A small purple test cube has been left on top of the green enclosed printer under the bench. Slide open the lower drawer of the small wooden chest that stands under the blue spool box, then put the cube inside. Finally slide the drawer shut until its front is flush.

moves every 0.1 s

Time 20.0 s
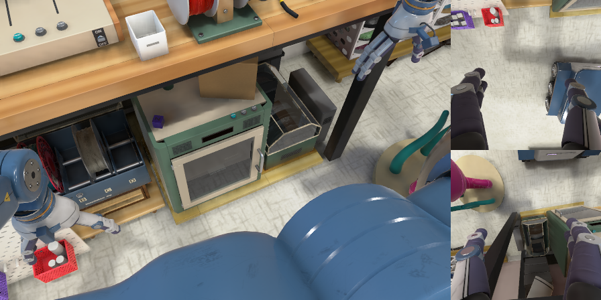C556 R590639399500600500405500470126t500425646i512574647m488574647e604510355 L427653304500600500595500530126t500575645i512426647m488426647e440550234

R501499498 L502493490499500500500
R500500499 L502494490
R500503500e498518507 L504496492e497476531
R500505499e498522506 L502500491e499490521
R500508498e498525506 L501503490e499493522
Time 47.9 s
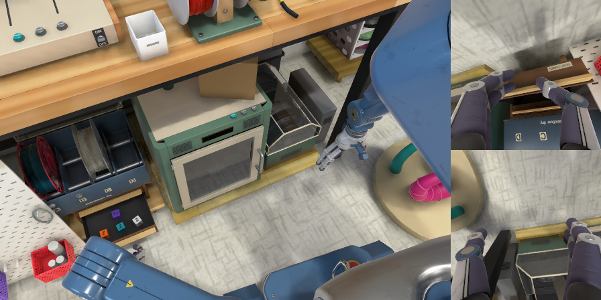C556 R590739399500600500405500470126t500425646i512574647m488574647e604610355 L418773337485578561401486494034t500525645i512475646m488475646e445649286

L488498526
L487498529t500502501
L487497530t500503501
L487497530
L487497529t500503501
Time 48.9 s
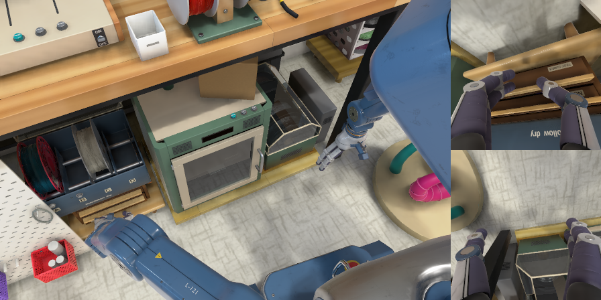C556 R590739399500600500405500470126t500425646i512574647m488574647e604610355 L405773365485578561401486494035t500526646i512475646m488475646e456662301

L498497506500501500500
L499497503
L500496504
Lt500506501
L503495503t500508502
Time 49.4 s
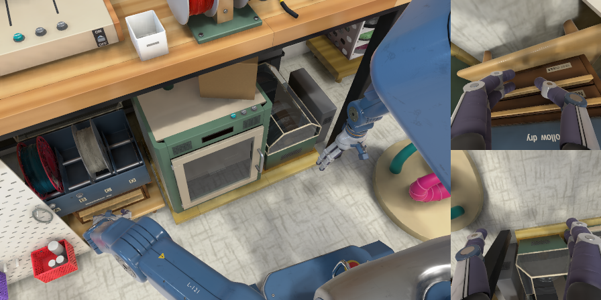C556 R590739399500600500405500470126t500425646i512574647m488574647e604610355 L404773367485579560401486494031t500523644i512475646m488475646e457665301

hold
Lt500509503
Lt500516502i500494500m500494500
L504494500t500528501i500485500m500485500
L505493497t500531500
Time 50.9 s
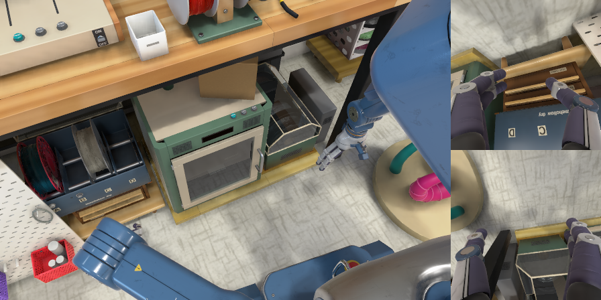C556 R590739399500600500405500470126t500425646i512574647m488574647e604610355 L414766351485578561401485494065t500542645i512460646m488460646e449646293

hold
hold
hold
hold
hold
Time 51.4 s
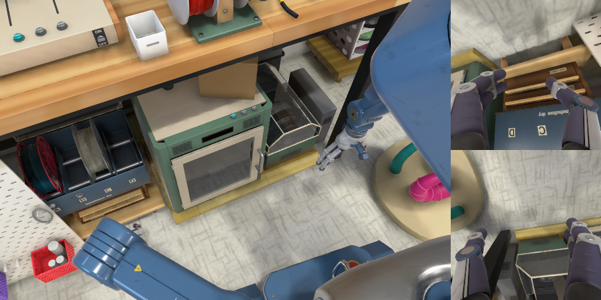C556 R590739399500600500405500470126t500425646i512574647m488574647e604610355 L414766351485578561401485494065t500542645i512460646m488460646e449646293

hold
hold
hold
hold
hold
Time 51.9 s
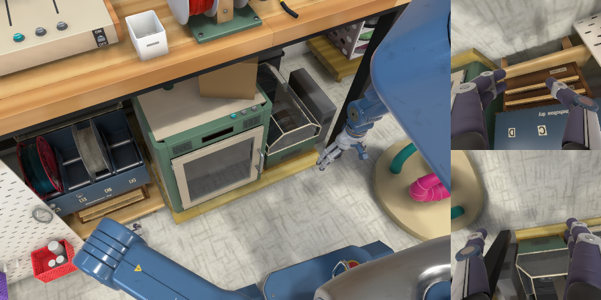C556 R590739399500600500405500470126t500425646i512574647m488574647e604610355 L414766351485578561401485494065t500542645i512460646m488460646e449646293

done
